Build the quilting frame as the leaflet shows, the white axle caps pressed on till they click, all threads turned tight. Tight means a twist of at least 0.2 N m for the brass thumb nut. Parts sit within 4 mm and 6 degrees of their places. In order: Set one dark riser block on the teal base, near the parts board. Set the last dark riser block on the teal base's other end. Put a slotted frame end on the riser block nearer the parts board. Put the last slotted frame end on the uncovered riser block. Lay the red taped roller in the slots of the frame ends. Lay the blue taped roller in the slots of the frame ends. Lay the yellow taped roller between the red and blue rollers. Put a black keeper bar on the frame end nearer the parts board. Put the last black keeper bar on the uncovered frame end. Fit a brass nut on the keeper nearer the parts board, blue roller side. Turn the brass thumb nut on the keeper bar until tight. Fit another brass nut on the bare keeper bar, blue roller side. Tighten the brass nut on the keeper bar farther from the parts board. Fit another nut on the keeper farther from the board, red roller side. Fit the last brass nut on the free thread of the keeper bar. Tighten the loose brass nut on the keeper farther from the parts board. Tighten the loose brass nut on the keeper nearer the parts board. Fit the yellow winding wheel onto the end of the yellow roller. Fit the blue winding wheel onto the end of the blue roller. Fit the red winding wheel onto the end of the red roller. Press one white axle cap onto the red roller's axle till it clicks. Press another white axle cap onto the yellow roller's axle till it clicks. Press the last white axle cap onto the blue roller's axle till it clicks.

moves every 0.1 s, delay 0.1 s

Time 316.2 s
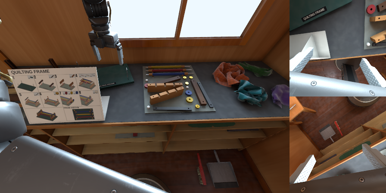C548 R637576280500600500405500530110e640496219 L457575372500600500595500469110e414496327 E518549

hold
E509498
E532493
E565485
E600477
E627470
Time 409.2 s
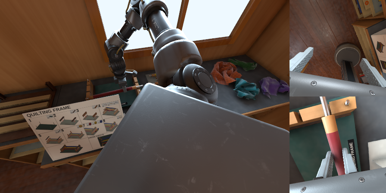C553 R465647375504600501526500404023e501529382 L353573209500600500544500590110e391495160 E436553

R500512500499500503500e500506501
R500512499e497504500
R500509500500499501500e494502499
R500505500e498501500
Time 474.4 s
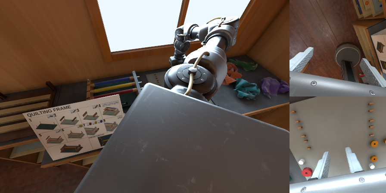C553 R564647420500600500597500525037e580552368 L353573209500600500544500590110e391495160 E436553

R557514488
R557515486
R555515483500501500500
R555515480
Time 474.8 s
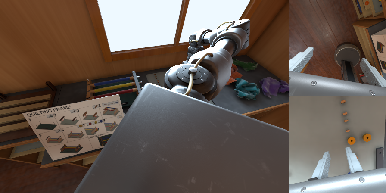C553 R583653416500600500597500525037e586552363 L353573209500600500544500590110e390495160 E436553

R553515479e517508482
R552516477e516511482
R551517475
R548518474
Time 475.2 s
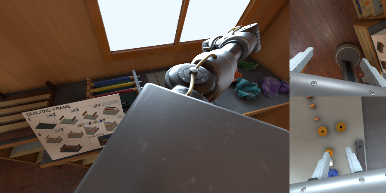C553 R605658407500600500597500524037e592555357 L353572209500600500544500590110e391496160 E436553

R543519475
R534515480
R522510487e505514493
R511506493
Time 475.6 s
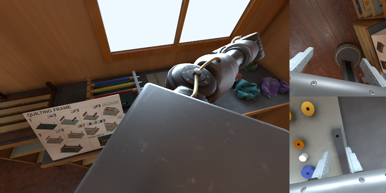C553 R621666398500600500597500524037e596561351 L353573209500600500544500590110e390495160 E436553

hold
hold
hold
R501503494
R502508488e508508487
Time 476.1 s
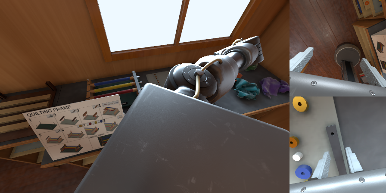C553 R622667397500600500597500524037e597562350 L353573209500600500544500590110e391495160 E436553

R502513488e506515489
R501515494e499519493
R500510499
hold
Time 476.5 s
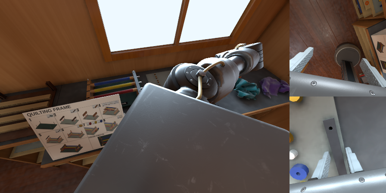C553 R623671394500600500597500524037e598567347 L353573209500600500544500590110e390495160 E436553

hold
hold
R500499499501500500463
hold
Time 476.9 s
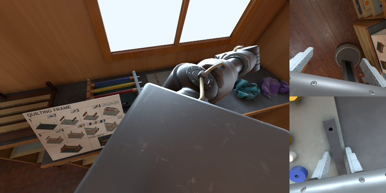C553 R623672394500600500597500524037e598568347 L353573209500600500544500590110e391495160 E436553

R501500500500500500500
hold
hold
hold
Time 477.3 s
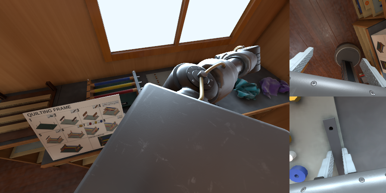C553 R623672394500600500597500524021e598568347 L353573209500600500544500590110e391495160 E436553

hold
hold
R497492501
R491484505e504493498
R478476513e502487499
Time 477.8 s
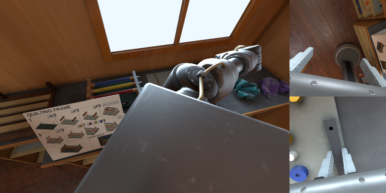C553 R622670394500600500597500524021e598567347 L353573209500600500544500590110e390495160 E436553

R466474520e498485505
R457478525e492486514
R452484528500501500500
R448487529
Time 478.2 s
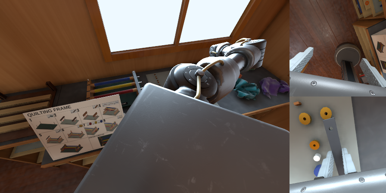C553 R606661404500600500597500524021e597562351 L353573209500600500544500590110e390496160 E436553

R448488527
R448488525
R447488523500501500500
R446488521
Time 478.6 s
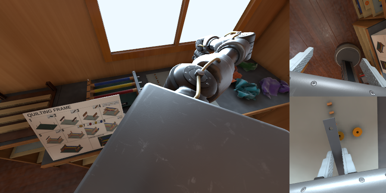C553 R588657413501600500597499523021e591560357 L353573209500600500544500590110e390496160 E436553

R445487520
R445487519
R445488517500501501500
R444488514
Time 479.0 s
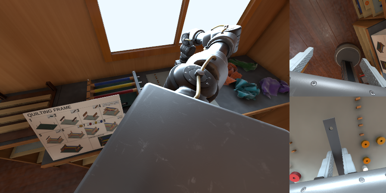C553 R563651422500600500598500522021e579557368 L353573209500600500544500590110e390495160 E436553

R444488512
R442487510
R443488509
R442488507500501500500
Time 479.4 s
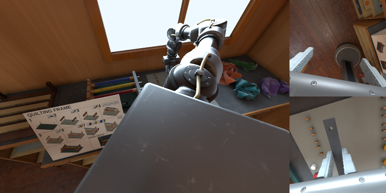C553 R543647425500600501598500522021e570555374 L353573209500600500544500590110e390495160 E436553

R443488504
R442488502
R442488500
R442488497499501500500
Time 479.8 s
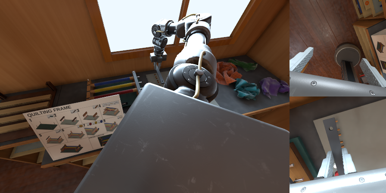C553 R517642427500600501598500521021e552552382 L353573209500600500544500590110e390495160 E436553

R443488495
R442488494
R443489492e460491507
R443490489e458490505
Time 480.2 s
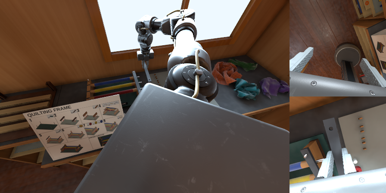C553 R495637425500600500598500520021e536549385 L353573209500600500544500590110e391495160 E436553

R443491487501501500500
R444494484
R443498483
R444500482
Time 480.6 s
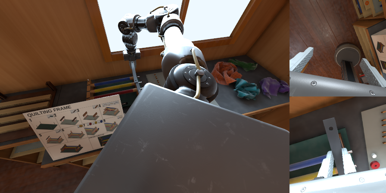C553 R472635419500600501598499519021e519547386 L353573209500600500544500590110e390495160 E436553

R445501480
R445502477500501501500
R447502476e454498491
R447502475e453498488 Le500500500
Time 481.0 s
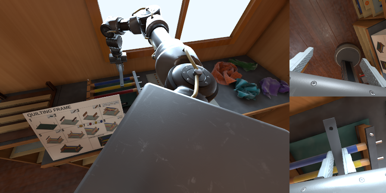C553 R450637410500600500598500518021e501548384 L353574209500600500544500590110e390496159 E436553

R448502474
R451504473500501500500
R453501474
R464503479
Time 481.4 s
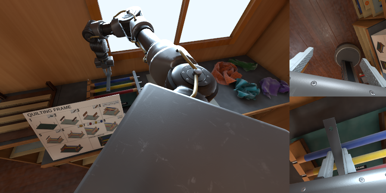C553 R432637401500600500599500517021e488548380 L353573209500600500544500590110e391495160 E436553

R476502485
R489501493
hold
hold
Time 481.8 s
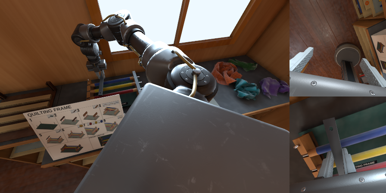C553 R424638396500600500599500517021e478549375 L353573209500600500544500590110e391495160 E436553

hold
hold
R499499499 B500500505
B500500518
